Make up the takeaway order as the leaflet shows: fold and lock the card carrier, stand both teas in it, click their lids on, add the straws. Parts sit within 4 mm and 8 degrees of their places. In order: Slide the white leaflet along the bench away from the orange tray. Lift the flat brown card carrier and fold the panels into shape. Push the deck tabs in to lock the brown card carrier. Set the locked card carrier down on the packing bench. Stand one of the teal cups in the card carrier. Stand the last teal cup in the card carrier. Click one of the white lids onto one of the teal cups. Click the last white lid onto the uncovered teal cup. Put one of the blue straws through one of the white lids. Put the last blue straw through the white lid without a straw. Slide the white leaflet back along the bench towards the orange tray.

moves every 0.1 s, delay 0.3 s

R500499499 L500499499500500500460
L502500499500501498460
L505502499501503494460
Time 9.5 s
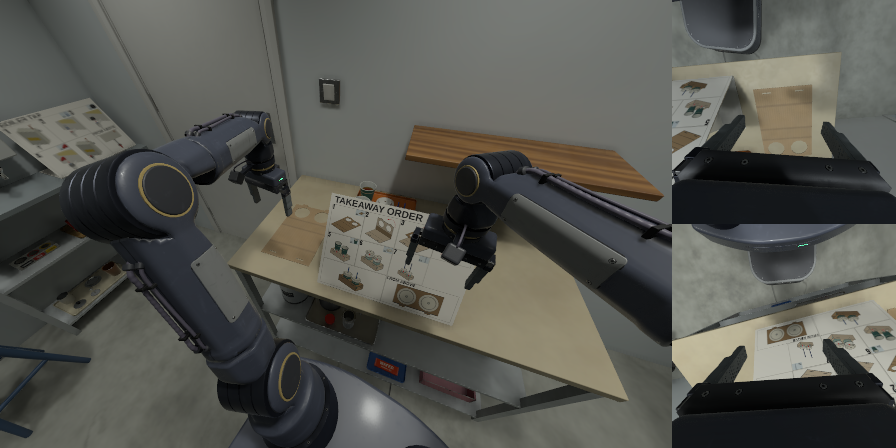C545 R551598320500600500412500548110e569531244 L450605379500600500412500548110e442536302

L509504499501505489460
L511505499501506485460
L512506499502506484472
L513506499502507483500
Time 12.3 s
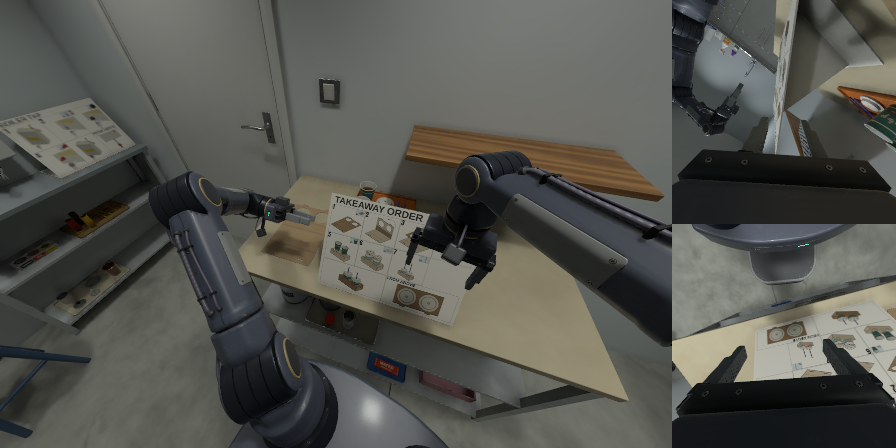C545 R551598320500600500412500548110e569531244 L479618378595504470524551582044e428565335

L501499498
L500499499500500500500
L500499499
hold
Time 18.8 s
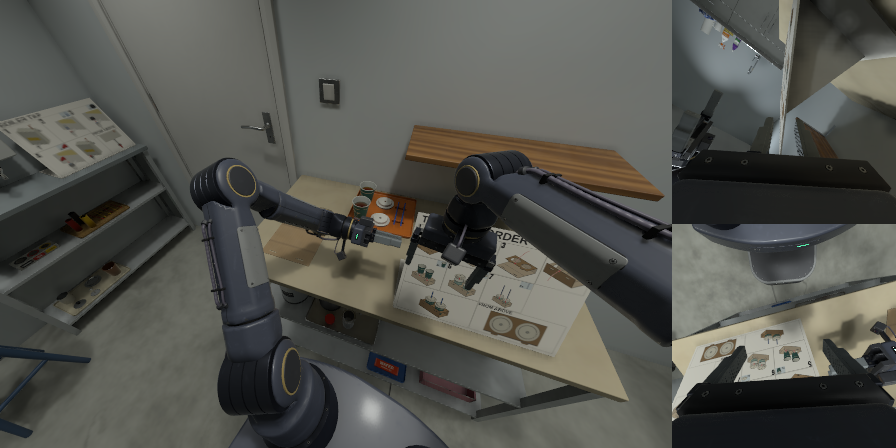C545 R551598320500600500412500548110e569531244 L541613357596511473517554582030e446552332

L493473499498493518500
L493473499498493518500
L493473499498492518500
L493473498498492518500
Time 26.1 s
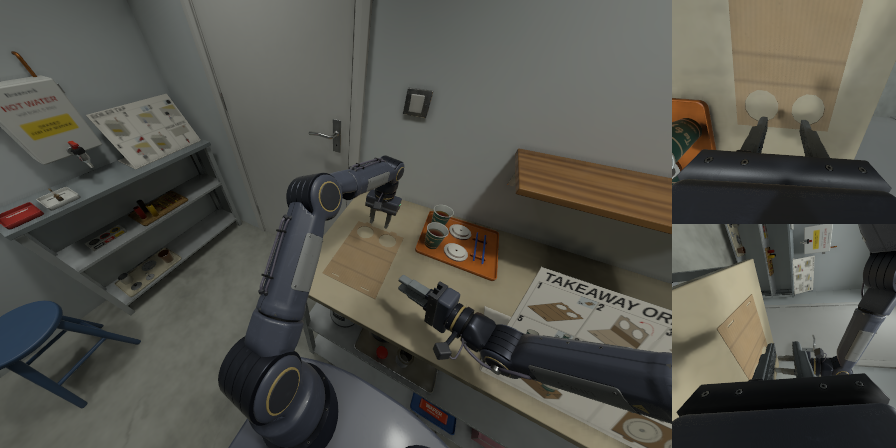C545 R539624330433518572485402511024e598546253 L537645403500600500412500548046e486569345

hold
hold
hold
R499499499
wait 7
L499508500
L499518500
L499528500
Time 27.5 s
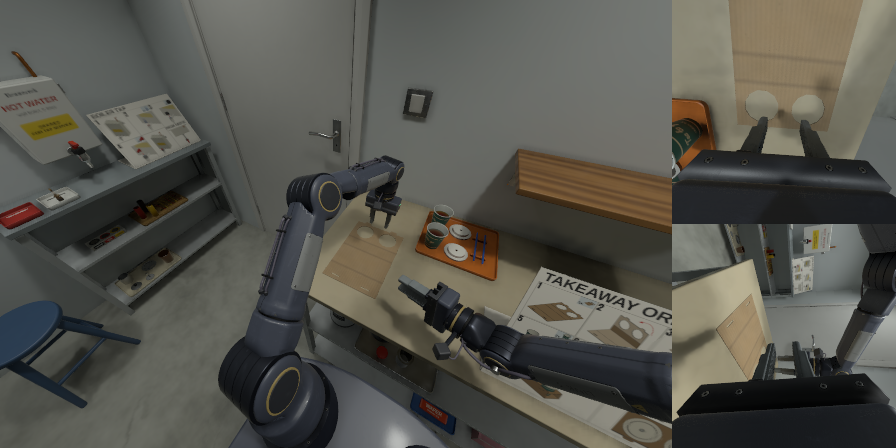C545 R539624330433519572485402511024e598546253 L537645403500600500412500548046e486569345

L499531499
L499528499
L500523499
L500517500
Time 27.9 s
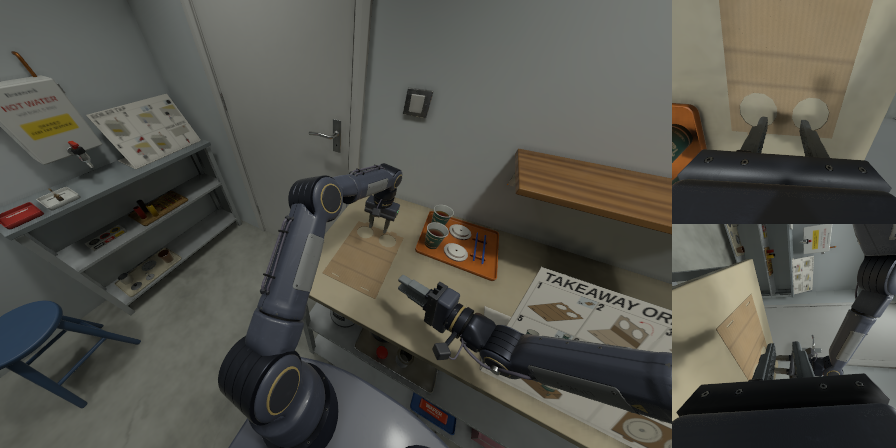C545 R539624330433519572485402511024e598546253 L536655403500600500412500548046e487572347

L500512499
L499506499
L499503499500500500460
L499504499500500500460
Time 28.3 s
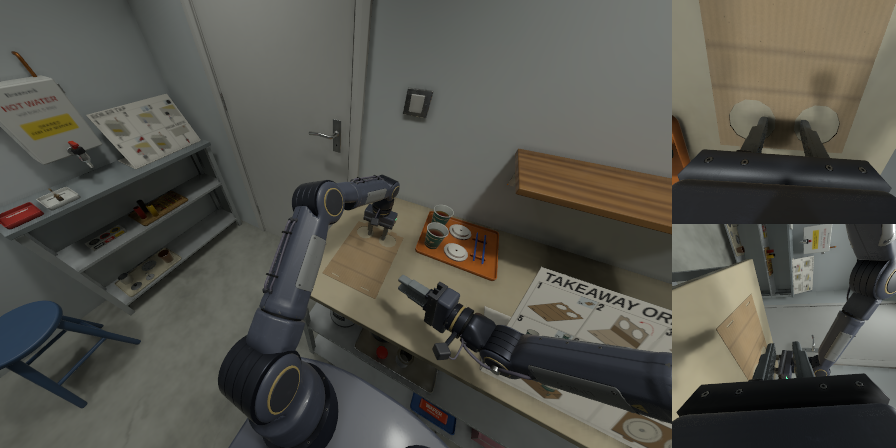C545 R539624330433519572485402511024e598546253 L537663403500600500412500548046e487575349

L499504499500500500460
hold
L499504499500500500460
L499504499500500500471
hold
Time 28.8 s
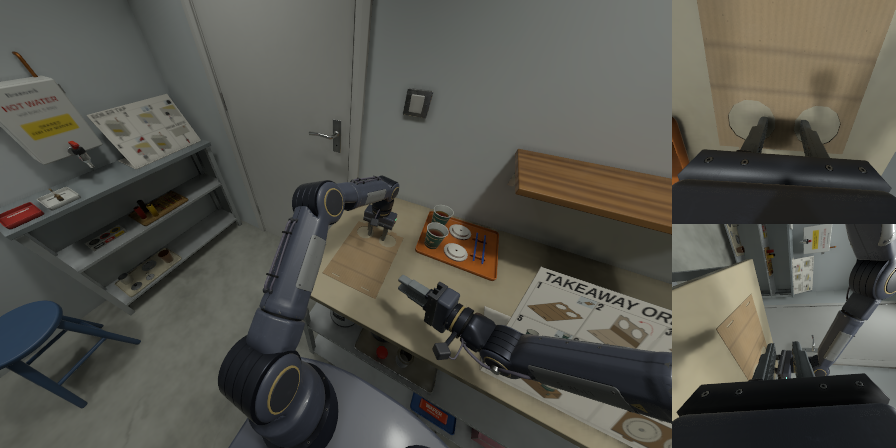C545 R539624330433519572485402511024e598546254 L537663403500600500412500548029e488576349

hold
L499493499
L499482497500501500500e496494499
L498468489500504500500
R498499500 L495461479500508500500
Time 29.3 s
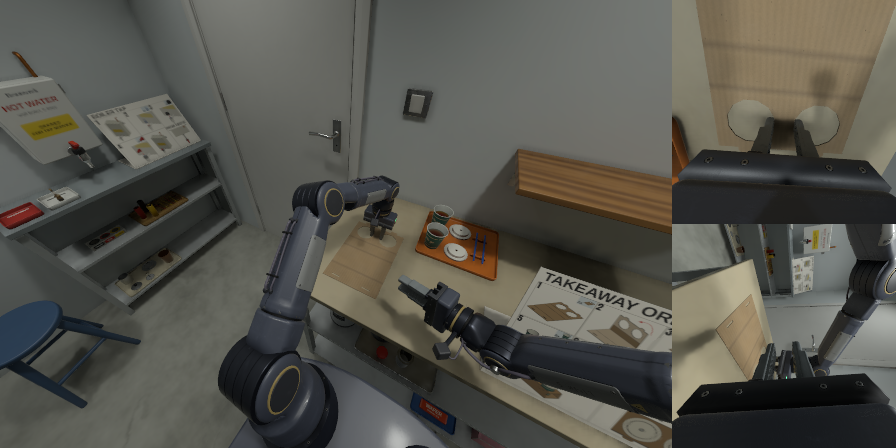C545 R539624330433519572485402511024e598546253 L537661403500600500412500548028e487575348

R492501507502500502500 L492456470500512500500
R485503516504501505500 L490455465500515500500
R477505526506501508500 L489455463500516500500
R473506531507502509500 L489458465499515500500
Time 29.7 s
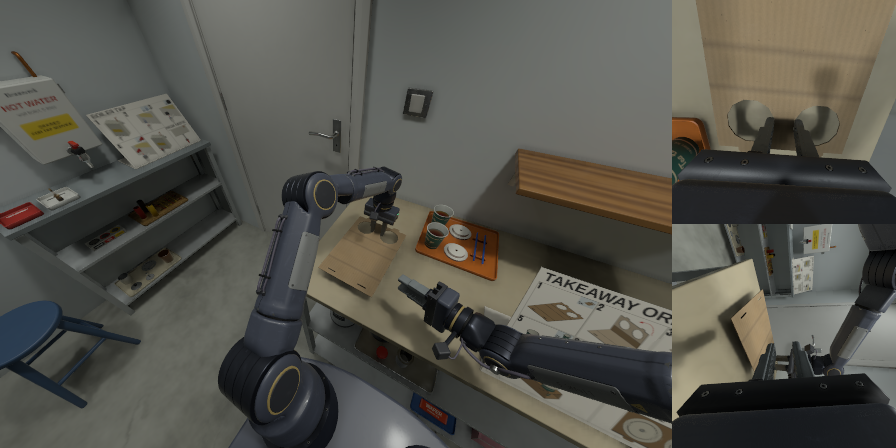C545 R538624331433517572486402510024e598546255 L535648396500600501417500556028e482564344

R476506527506502507500 L491465471499512500500
R482505520505502505500 L494473478500509500500
R490501510503501503500 L497485487500505501500
L499495495
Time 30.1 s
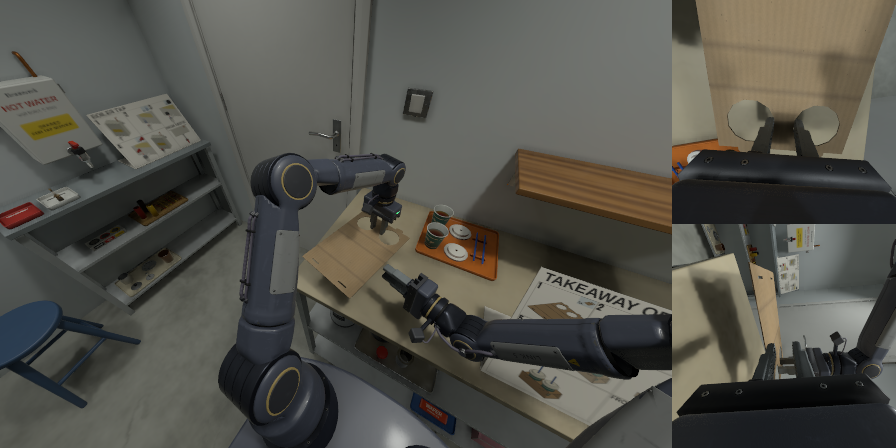C545 R528627342433504575497400503024e598557273 L531631383501600501431500572028e472551333

hold
hold
hold
R500500499
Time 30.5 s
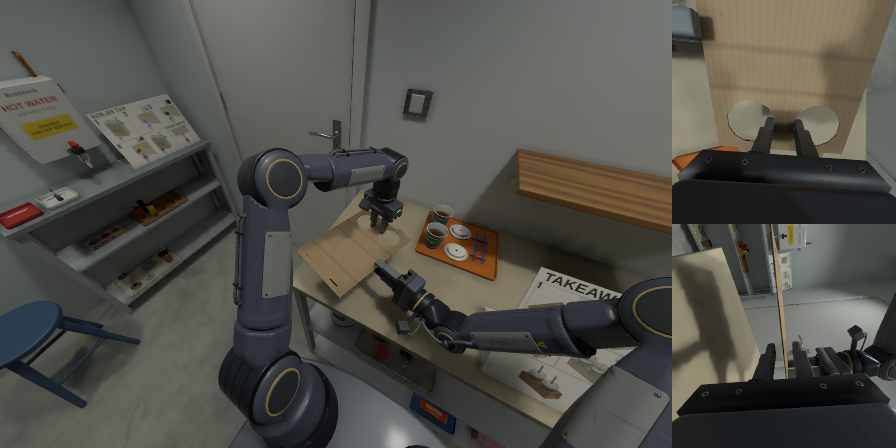C545 R525627345434500575500400500024e598560277 L531628379500600501434500575028e471549331

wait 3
R492499509500500500492
R484499518
R480500522
R483500520
R490499512
